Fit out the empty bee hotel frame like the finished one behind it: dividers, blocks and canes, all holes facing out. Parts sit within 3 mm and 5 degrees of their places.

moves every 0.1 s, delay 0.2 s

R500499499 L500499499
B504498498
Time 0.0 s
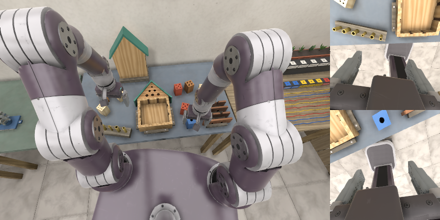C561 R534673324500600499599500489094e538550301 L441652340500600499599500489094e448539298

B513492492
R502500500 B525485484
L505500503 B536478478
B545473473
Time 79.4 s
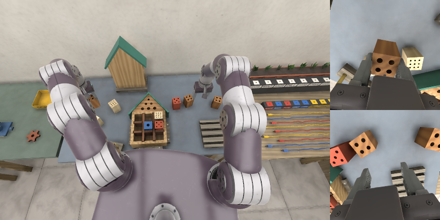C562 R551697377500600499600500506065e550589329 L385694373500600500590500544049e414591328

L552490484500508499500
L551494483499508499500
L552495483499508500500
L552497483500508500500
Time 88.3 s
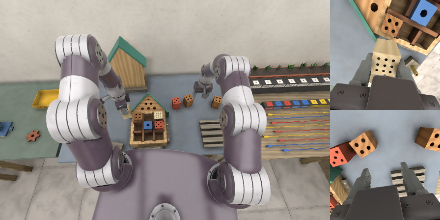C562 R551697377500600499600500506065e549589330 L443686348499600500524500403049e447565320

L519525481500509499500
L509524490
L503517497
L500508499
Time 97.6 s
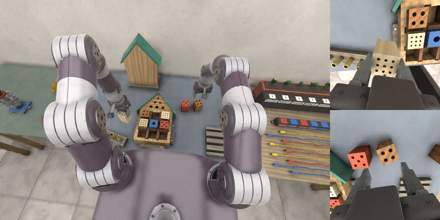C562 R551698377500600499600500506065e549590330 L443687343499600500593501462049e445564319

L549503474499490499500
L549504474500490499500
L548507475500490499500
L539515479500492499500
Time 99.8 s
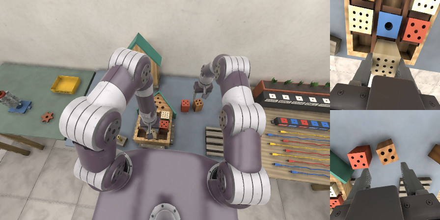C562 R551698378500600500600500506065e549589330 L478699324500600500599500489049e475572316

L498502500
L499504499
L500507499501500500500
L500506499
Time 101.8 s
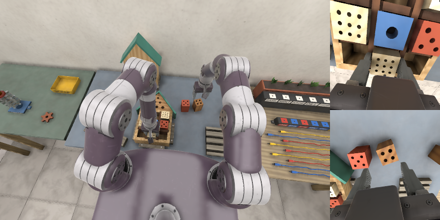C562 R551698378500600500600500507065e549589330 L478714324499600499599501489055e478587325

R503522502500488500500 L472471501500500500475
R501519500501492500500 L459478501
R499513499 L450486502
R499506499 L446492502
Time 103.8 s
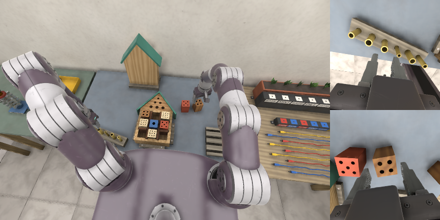C562 R554710380500600500597500524065e551602332 L399698330500600500599500488030e412574314

hold
hold
hold
L501499499
hold
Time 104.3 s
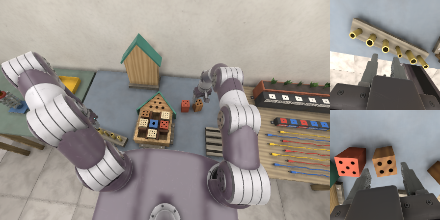C562 R554710380500600500597500524065e551602332 L398698330500600500599500488030e412574314

hold
R502504499
R502510499
R501515499
R501517498
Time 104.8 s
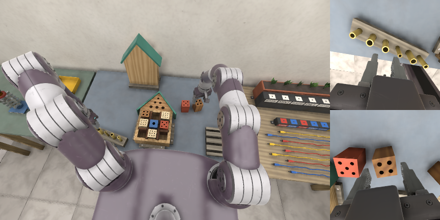C562 R554712380500600500597500524065e551603332 L399698330500600500599500488030e412574314

R501513499500500500500
R501508499
R501504498
hold
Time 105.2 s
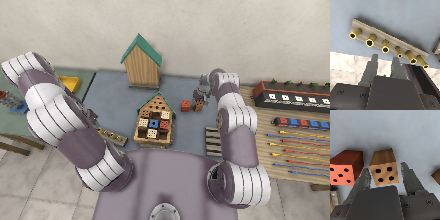C562 R554718380500600499597500524065e551609332 L398698330500600500599500488030e412574314

hold
R500499499500500500472
hold
hold
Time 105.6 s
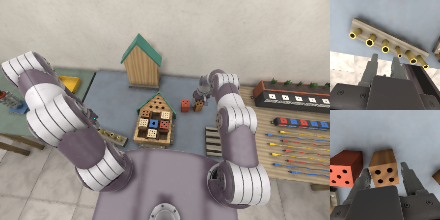C562 R554719380500600499597500524060e551611332 L398698330500600500599500488030e412574314

R501499499
R501497499
R501489499
R501479499
R500465499 L501498498
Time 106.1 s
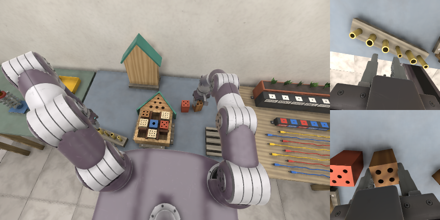C562 R554718380500600499597500524049e551610332 L398698330500600500599500488030e412574314

R500455498
R496450497500501500500
R489453495499502500500
R474465490499504500500
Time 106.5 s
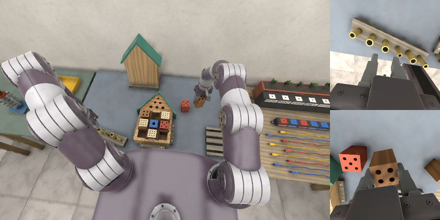C562 R554703379500600500597500524049e551598331 L399698330500600500599500488030e412574314

R460477486500506500500
R453486484500507500500
R451490483499507501500
R451493482499507501500 L501499499
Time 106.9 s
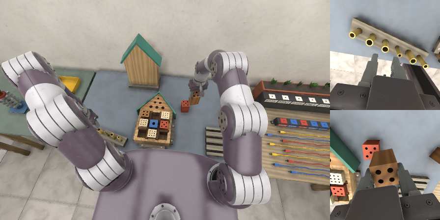C562 R540690375501600500598499517049e544583327 L399698330500600500599500488030e412574314

R451495482500507500500
R451497482500507500500
R451499482500507501500
R451500483500507501500
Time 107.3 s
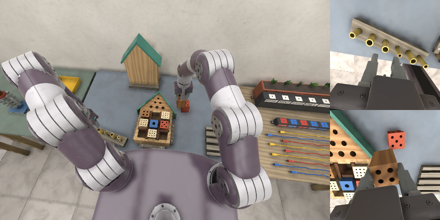C562 R519687369501600499600499507049e532578323 L399698330500600500599500488030e412574314

R451501483500507501500
R451504482500507501500
R453508483500506501500
R462516486500505501500
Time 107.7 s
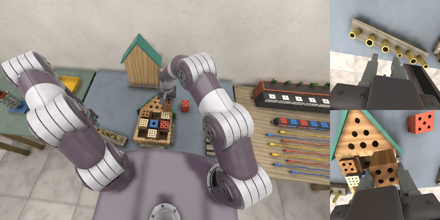C562 R498688362501600499600499496049e519579319 L399698330500600500599500488030e412574314

R475524490500504501500
R488523495
R497517498
R501509499
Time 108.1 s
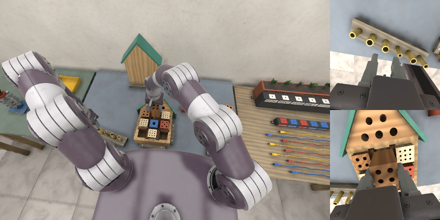C561 R484696357501600499599499489049e509586317 L399698330500600500599500488030e413574314

hold
hold
hold
hold
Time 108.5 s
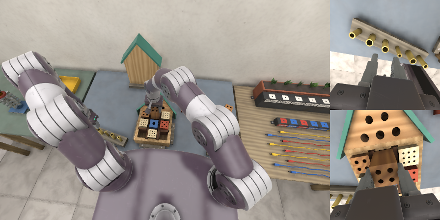C562 R483700357500600499599499489049e507590318 L399698330500600500599500488030e412574314

R500500499501501499500
R500502499
R501503499500500500500
R501505499
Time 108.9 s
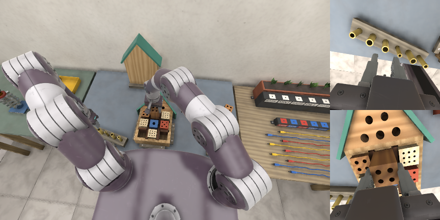C562 R483700357501600500599499488049e507590318 L399698330500600500599500488030e412574314

R501506499
R501504498
hold
hold
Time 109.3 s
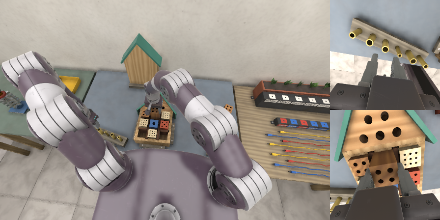C562 R483703357501600499599499488049e507593318 L399698330500600500599500488030e412574314

hold
R501505499
R501512499
R501519499
R501523499
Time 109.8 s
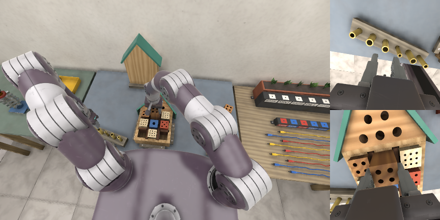C561 R483704357501600499599499488049e507594318 L399698330500600500599500488030e412574314

R501520499
R501514499
R501507499
R501503499500500500510
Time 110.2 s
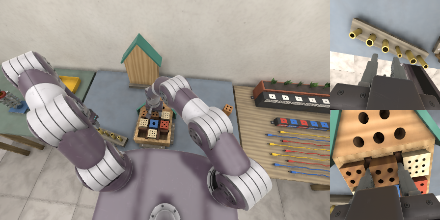C562 R483714356501600499599499488049e506602319 L399698330500600500599500488030e412574314

R501501499500500500506
hold
R501499499
R501497499
